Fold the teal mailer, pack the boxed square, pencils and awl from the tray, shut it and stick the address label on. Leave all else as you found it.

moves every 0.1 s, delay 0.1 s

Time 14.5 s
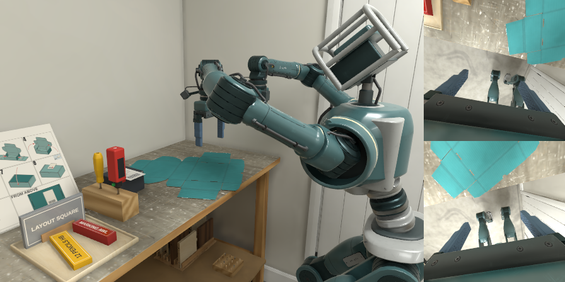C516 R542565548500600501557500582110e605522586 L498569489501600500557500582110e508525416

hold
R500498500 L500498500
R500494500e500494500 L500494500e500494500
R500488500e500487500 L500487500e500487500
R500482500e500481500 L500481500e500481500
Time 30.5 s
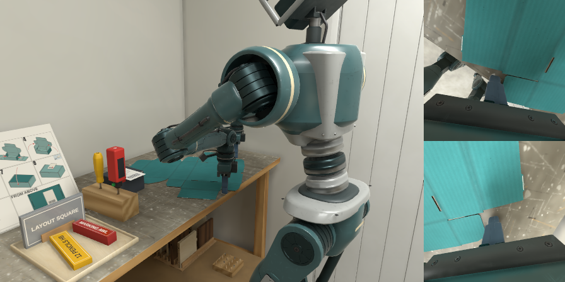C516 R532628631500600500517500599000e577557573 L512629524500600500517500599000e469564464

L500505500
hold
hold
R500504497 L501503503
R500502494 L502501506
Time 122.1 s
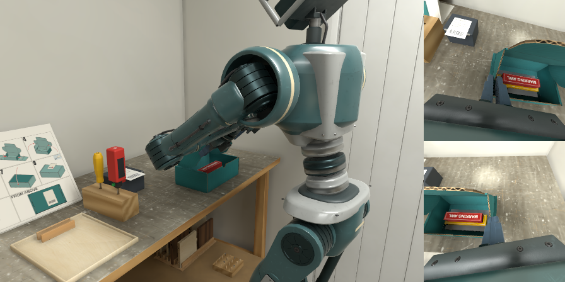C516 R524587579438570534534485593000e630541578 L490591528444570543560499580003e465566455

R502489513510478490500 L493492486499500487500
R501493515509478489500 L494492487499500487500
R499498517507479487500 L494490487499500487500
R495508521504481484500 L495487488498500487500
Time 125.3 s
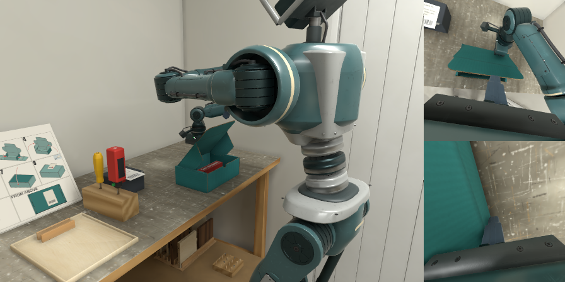C516 R485618583500600500418500558000e556544568 L513561549467583544564485575000e468524484

L499508501513500518500
L498509502513500517500e509497508
L498510502511501515500e510498508
L495511504507500510500e506499505
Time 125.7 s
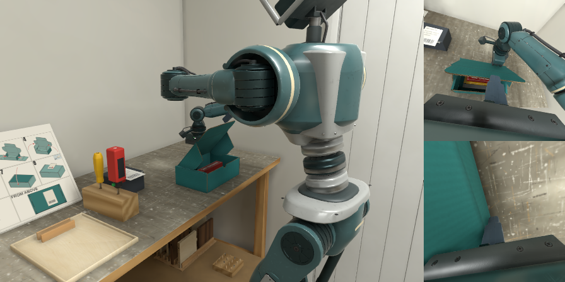C516 R486618583500600500418500558000e556544568 L512564549449563558568489573000e472523487

L493511505e502504501
L497511502e501506500
L502514498
L504517497
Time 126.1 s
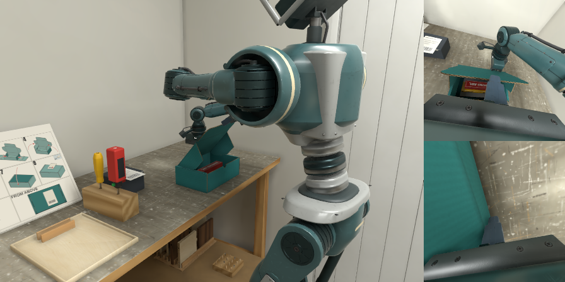C516 R486618583500600501418500558000e556545568 L512567550443554562569490572000e474524489

L504518497
L504518496
R500502500499500500500 L505520496
L506523496498500498500
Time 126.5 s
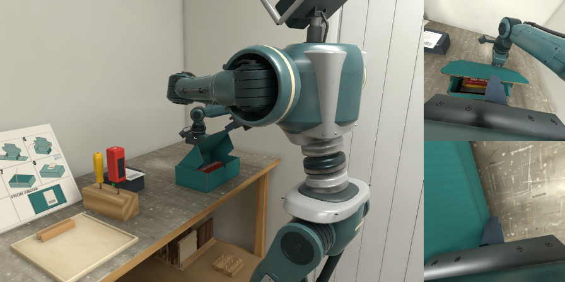C516 R485618583500600501418500558000e556545568 L515572547443554562569490572000e476528490

L506525496498500497500
L504527497497500497500e503512500
L502528499496500496500e501510499
L499529501496500496500
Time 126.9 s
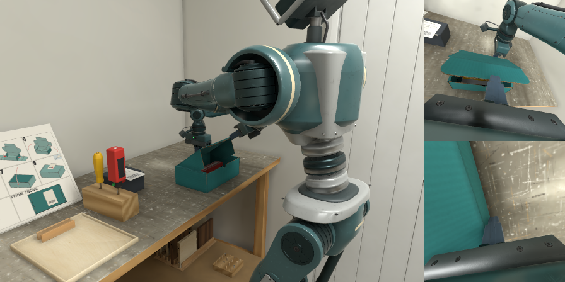C516 R485618584500600500418500558000e556545568 L519581544445557561569489572000e479533491

L497529503497499496500
L495528504497499496500
L494527504497500495500
L492525505497500495500
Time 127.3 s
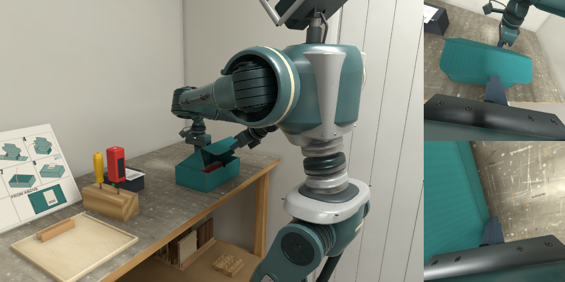C516 R485618584500600500418500558000e556545568 L520592544448563558568489573000e479538490

L490524507496500495500e493506493
R501504500 L487519509493500491500e488500491
R500508500 L485512511489500486500
R500510500 L482507512487500483500
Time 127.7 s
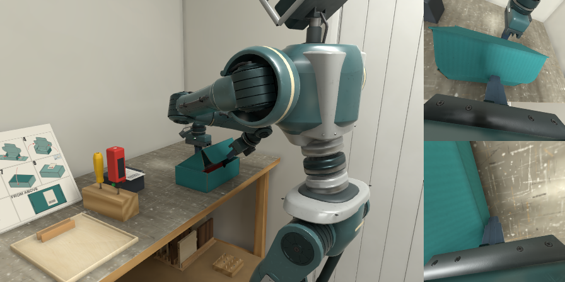C516 R485619584500600500418500558000e556545568 L516601546454570554567487573000e476541486

R500511501 L482505512487500482500
R500513501 L488506508491499487500
R500515500 L496510503
R500518500502500502500 L501509500
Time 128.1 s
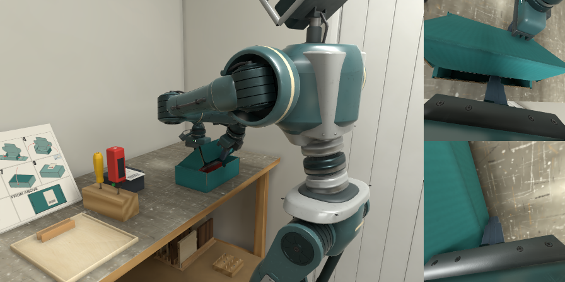C516 R485622584501600499418501558000e554546566 L510604550472587541564485576000e469541481

R499517502503500504500 L502505500
R497513503504500506500 L502502499
R497510504505500507500 L502501498
R496508504506501507500 L502500499
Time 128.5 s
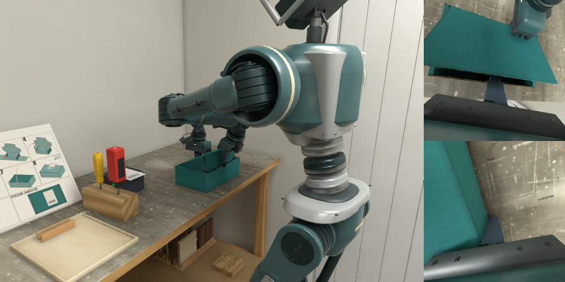C516 R485625584498600501418498557000e555548565 L512606550472587541563485576000e470542481

R496506504505500507500 L502499499
L502494495493496502500e506491509
R499506502502500503500 L502486491485492504500e514487517
L494478498482494499500
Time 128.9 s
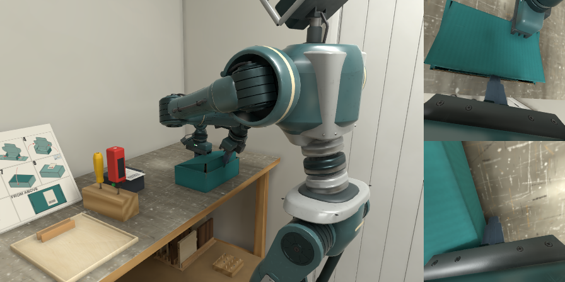C516 R484626585491599506419489557000e558549567 L513606548471588537562488577000e471542482

L486476507484498490500
L481492512488499486500
L484513511491500487500
R499500501500500500500 L492523507494500491500
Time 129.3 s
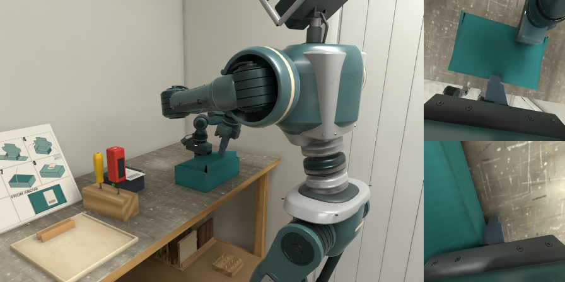C516 R484626585491599507419489558000e559549568 L508598549479596515558500582000e472537484

R499493502499500499500 L497520503497500495500
R498486502499500498500 L500517500498500498500
R498484501499500498500 L501517499499500499500
R498489500 L501512499
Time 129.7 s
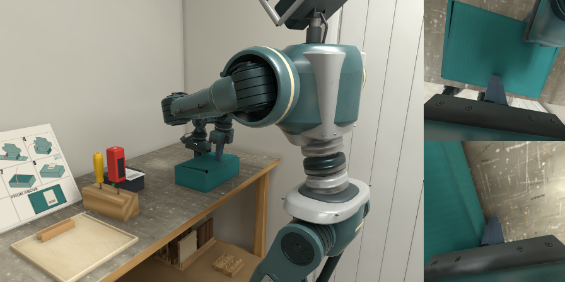C516 R483624585493600505419491558000e558548568 L506606551488599509558500582000e473542484

R500496500499500499500
hold
hold
R500479500e505487509 L493480494497503499526e492487497
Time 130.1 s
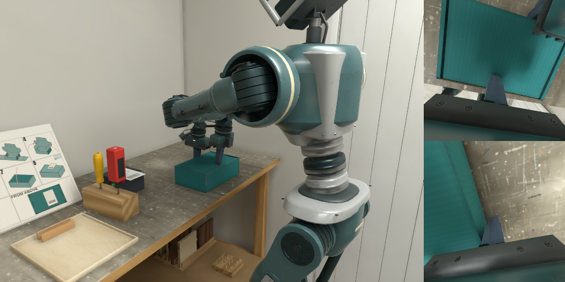C516 R483621585495600504419493558000e557547567 L506609551488599508558500582000e473544483

R502459500500502500500 L485462486495507501528e483476494
R506454501500509501500 L475461476495512508500e478472489
R510465501499516501500 L470474468495516514500e477477484
R512478503498521501500 L465483467495518518500e478479482
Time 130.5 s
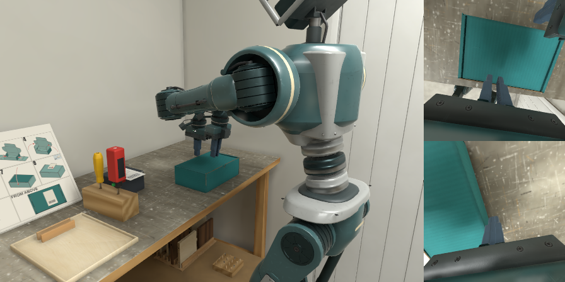C516 R484608585494600504422492562000e560540573 L501598545485599505565506575016e467536481

R512487503498524501526 L464488468495519519500e481480483
R512492503498525501500 L463492470495519519500e483481483
R512493503498524501500 L463496473495518519500e485484483
R512495503498524501500 L463499477495518519500e487485484
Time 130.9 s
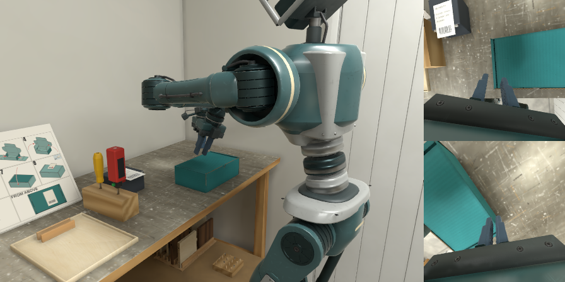C516 R489601586493600504447493584012e567537577 L486593531461592506579530554028e459528473

R512495503498524501500 L463502479495519519500e488486484
R512495503499524501500 L463506482495519519500
R511494503499524501500 L463508484495518518500
R511495503498524501500 L464510487496518518500
